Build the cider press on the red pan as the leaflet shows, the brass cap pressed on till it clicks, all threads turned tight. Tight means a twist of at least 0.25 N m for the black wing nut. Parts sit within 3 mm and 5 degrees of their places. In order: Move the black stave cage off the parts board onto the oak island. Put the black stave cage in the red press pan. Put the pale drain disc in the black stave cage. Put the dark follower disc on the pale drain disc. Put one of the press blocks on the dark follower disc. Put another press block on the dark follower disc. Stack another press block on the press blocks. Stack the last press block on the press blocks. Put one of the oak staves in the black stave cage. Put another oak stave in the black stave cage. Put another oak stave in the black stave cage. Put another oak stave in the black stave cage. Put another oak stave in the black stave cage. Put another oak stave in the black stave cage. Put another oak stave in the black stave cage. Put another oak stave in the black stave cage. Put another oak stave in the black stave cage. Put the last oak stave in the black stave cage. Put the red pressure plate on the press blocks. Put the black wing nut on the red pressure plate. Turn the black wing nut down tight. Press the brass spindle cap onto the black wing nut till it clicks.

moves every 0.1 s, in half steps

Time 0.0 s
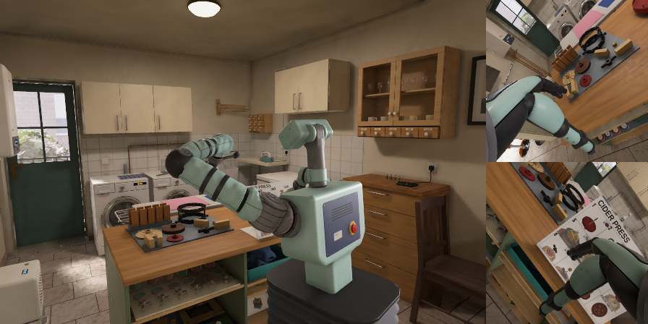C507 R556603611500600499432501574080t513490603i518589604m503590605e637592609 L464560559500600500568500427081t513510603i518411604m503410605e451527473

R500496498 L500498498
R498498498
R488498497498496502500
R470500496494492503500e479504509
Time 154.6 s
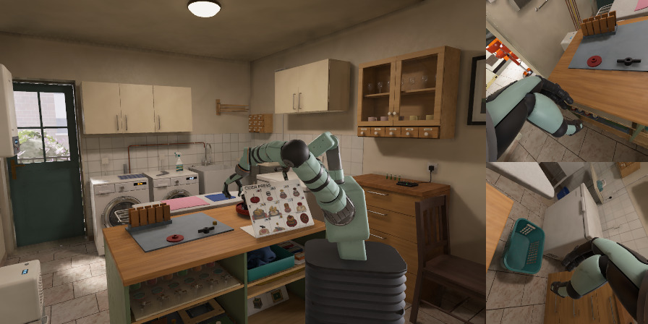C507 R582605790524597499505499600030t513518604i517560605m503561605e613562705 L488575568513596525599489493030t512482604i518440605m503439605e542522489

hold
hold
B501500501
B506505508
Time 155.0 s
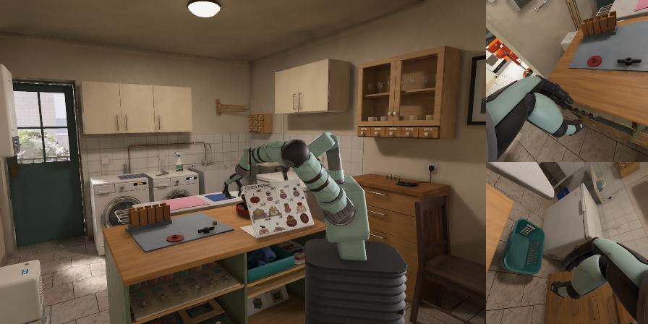C507 R581605790524597500504499600030t513518604i517560605m503561605e613562705 L488575567512596525599489494030t512482604i518440605m503439605e542522489

B517513522
B528522536
B536530547
B541535555
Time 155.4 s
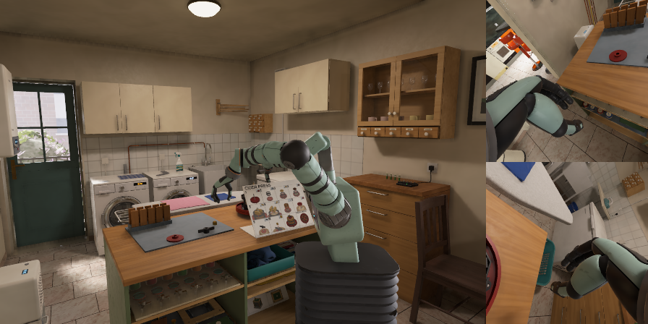C507 R539605777524597502492499600030t513518604i517560605m503561605e586561698 L474575544509596526599489506030t512482604i518440605m503439605e538523475

R495492491500500500500 B543536558
B542535556
B537530549
B529523538
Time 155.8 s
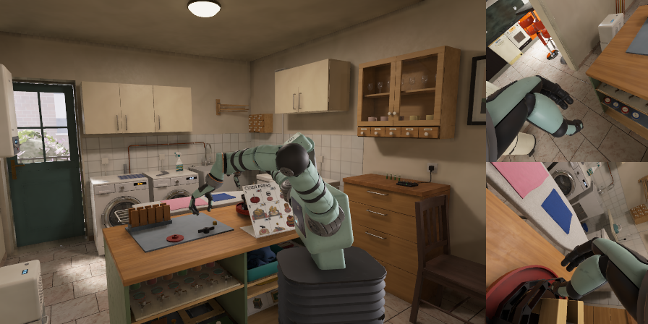C507 R487605749523597506476499597030t513518604i517560605m503561605e545561679 L460576509505596528597488521030t512482604i518440605m503439605e535522452

B519515525
B509506512
B509501511
B520500521
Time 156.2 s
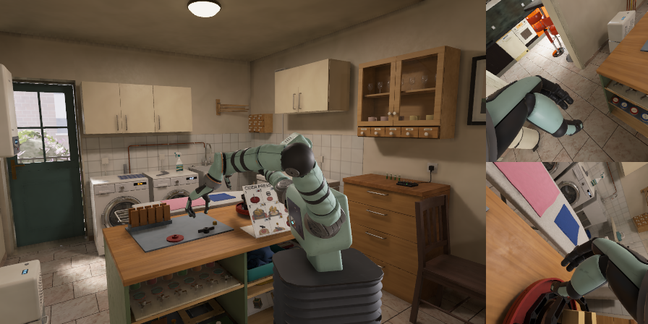C507 R474604742522597507471500596030t513518604i517560605m503561605e532561673 L460574501503596528596490527030t512482604i518440605m503439605e535522445

B534500535
B544500546
B551500554
B554501557
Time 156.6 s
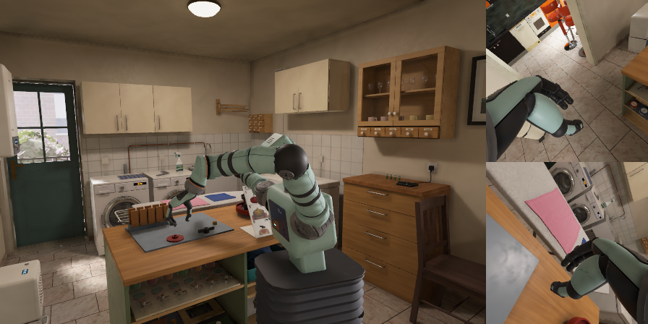C507 R422605721521597510457500590030t513518604i517560605m503561605e496562662 L444576480500596528591488541030t512482604i518440605m503439605e530522437

B553502555
B547501549
B537500540
B525500528
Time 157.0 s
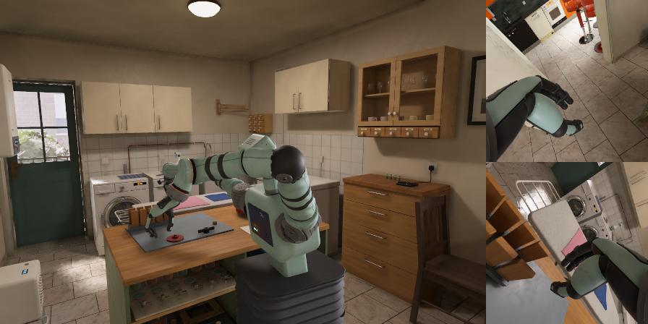C507 R382605694520597513445500584030t513518604i517560605m503561605e460561646 L436575459496596528584488553030t512482604i518440605m503439605e527522428

B512500514
hold
hold
hold
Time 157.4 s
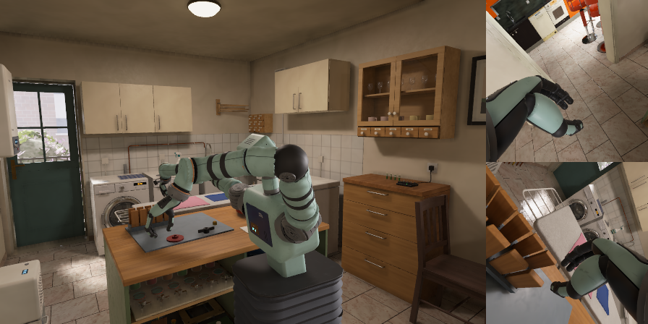C507 R380605693519597513444500583030t513518604i517560605m503561605e455561643 L438574458495596528584489554030t512482604i518440605m503439605e527522427

hold
hold
hold
hold
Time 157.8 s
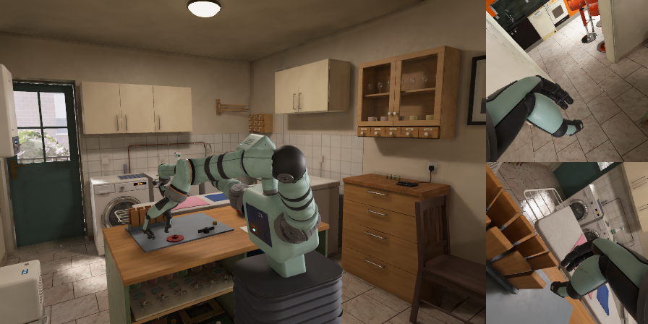C507 R378605692520597514444500583030t513518604i517560605m503561605e454562642 L436575457495596528584488554030t512482604i518440605m503439605e526522427

hold
hold
R503520494t500501500i501499500m500498500
R499546492m500499500
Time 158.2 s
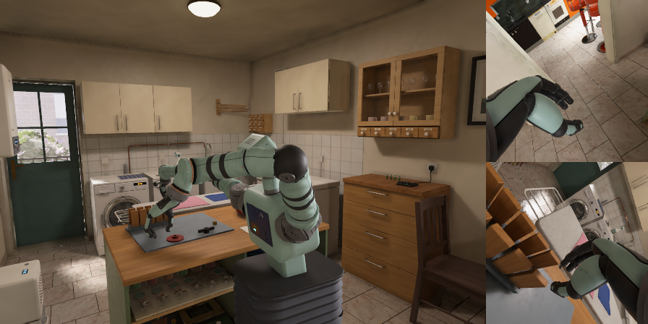C507 R379609692519597514444500583029t513519604i518560605m503560605e455562643 L437575458495596528584489554030t512482604i518440605m503439605e527522427

R499556492t501507499i500496499m501497499
R499554494t500503500i500497500m500497500
R502544496500498500500t500505499m500497499
R504530499t500499501i500500501m500499501
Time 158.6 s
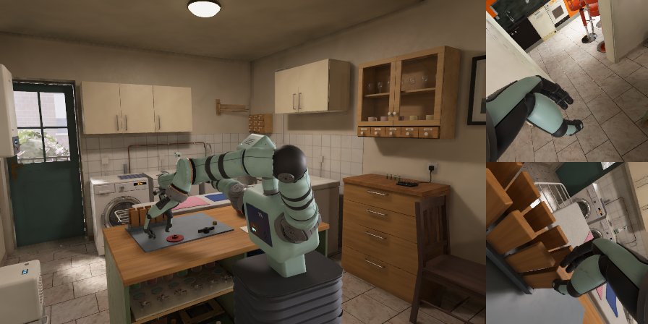C507 R378620691520597514443500582021t513523604i518557605m503557605e454565643 L436575458495596528584489554030t512482604i518440605m503439605e527522427

R504512499t500502500i500499500m500499500
Rt501508498i500494498m500497499
R502496496t500499500i500499500m500499500
hold
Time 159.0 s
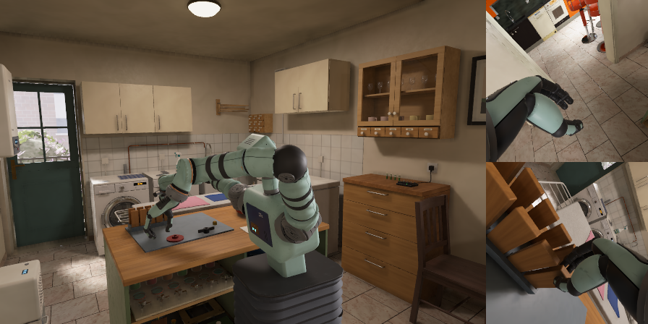C507 R378622691519597514443500582017t513526604i518555605m503556605e453565643 L437575458495596528584489554030t512482604i518440605m503439605e527522427

Rt499498501i500501501m500499500
Rt500502501i500496500m500495500
Rt500504500i500495500
Rt500504500i500495500m500495500
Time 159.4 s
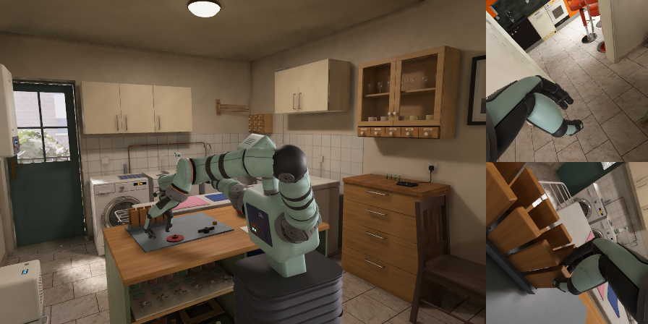C507 R378622691519597514443500582013t513526604i518552605m503552605e453565643 L437575458495596528584489554030t512482604i518440605m503439605e527522427

Rt500505500i500495500m500495500
Ri500495500m500495500
Rt499500500i500497500m500499500
Rt500505498i500497499m500499499
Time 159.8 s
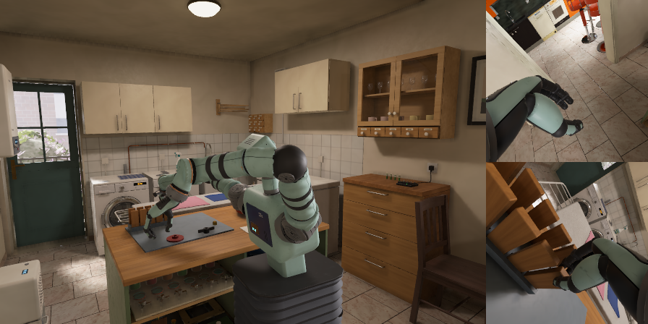C507 R378622691519597514443500582009t513526605i518549606m503549606e453565643 L437575458495596528584489554030t512482604i518440605m503439605e527522427

Rt501511496i499495497m500498498
Rt501514495i499494497m500497498
R502492498t501512496i499493497
R504474499i500492497m501496498
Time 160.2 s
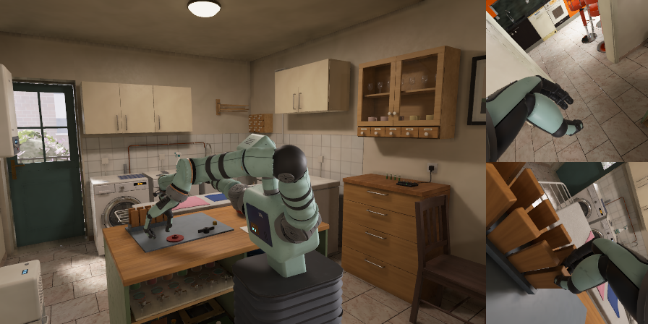C507 R378621691519597514443500582007t513529604i517549605m503549605e453565643 L436575458495596528584489554030t512482604i518440605m503439605e527522427

R504454499
R506442497
R511440489
R524446469
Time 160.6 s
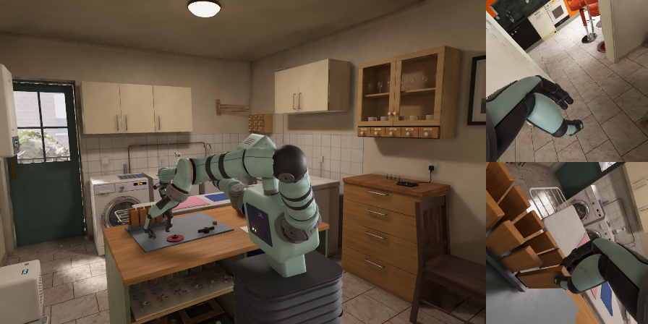C507 R379609689519597514443500582007t513529604i518549605m504549605e456562643 L436575458495596528584489554030t512482604i518440605m503439605e527522427

R534448450
R527452447498490500500
R514460453498478498500
R499472464498470498500
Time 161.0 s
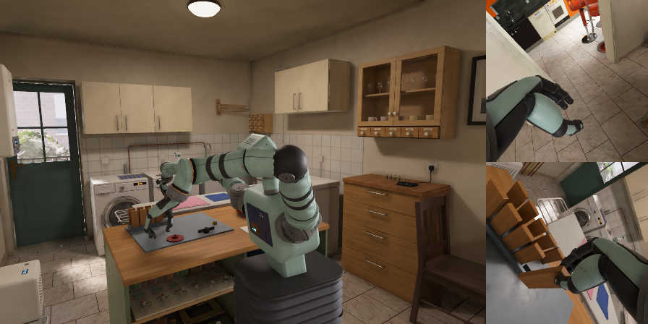C507 R383601678518597516434500575007t513529604i518549605m504549605e465557647 L437575458495596528584489554030t512482604i518440605m503439605e527522427

R486478470498466500500
R481480473500464500500
R483480474500464500500
R485478474500464500500
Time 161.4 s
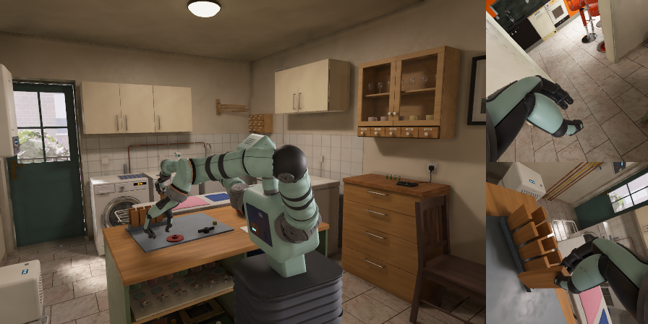C507 R379597673513597520416500555007t513529604i518549605m504549605e467556648 L436575458495596528584489554030t512482604i518440605m503439605e527522427

R485478474500462500500
R483478474498462502500
R483480474498464502500
R483480476500464500500
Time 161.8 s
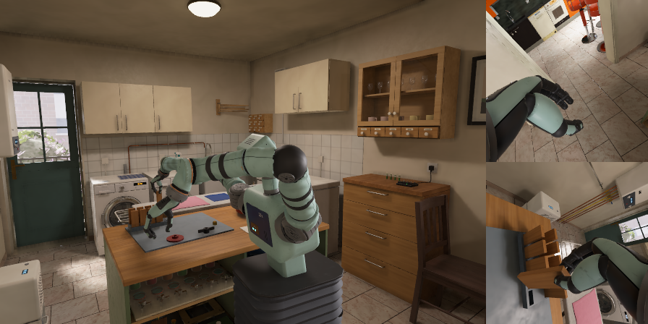C507 R374593667507597523404500528007t513529604i518549605m504549605e468556648 L437575458495596528584489554030t512482604i518440605m503439605e527522427

R485478476500464500500
R485478474500462500500
R483478474500462502500
R483480474500464502500
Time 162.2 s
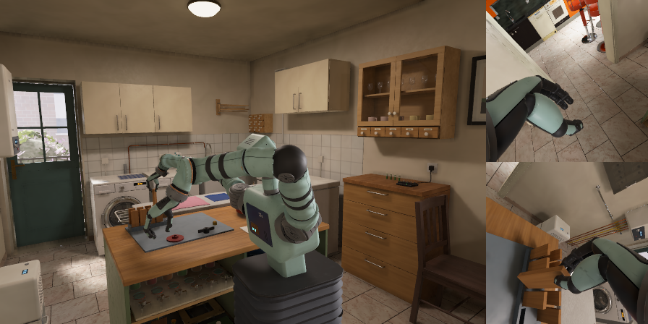C507 R370589662500597524400500500007t513529604i518549605m504549605e466556647 L437575458495596528584489554030t512482604i518440605m503439605e527522427

R485480476500464500500
R485478474500464500500
R483478474500464500500
R485480476500464500500
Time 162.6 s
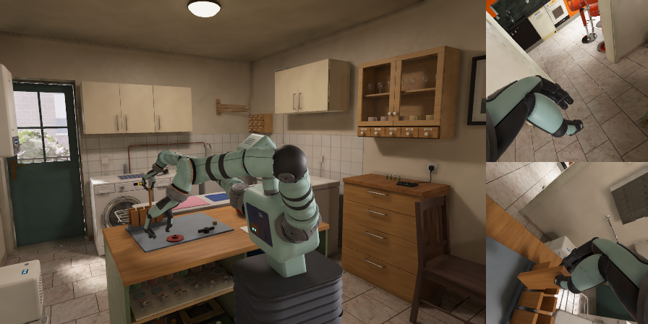C507 R365585656494597523404501472007t513529604i518549605m504549605e461557645 L436575458495596528584489554030t512482604i518440605m503439605e527522427

R487480478500464502500t502511497
R488482480500470502500
R492486485500480500500
R497492492500490500500
